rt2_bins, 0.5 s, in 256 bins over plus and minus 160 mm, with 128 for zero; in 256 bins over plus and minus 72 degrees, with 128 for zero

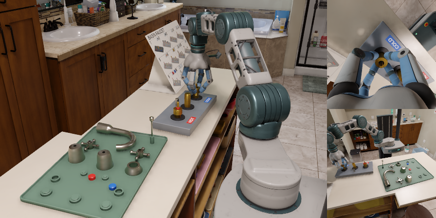R 393 -553 79, 0 0 -100, 9 100 0, 27, tips 0 -24 157, 23 0 157, 0 22 156, -23 0 157. Base. Camera 83 696 589, 31 -85 -43, -94 -34 -1

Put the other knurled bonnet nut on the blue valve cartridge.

0 128 128 123 128 128 128 236 128 128 128 128 127 128 128 128 128 128 127 128 128 128 128
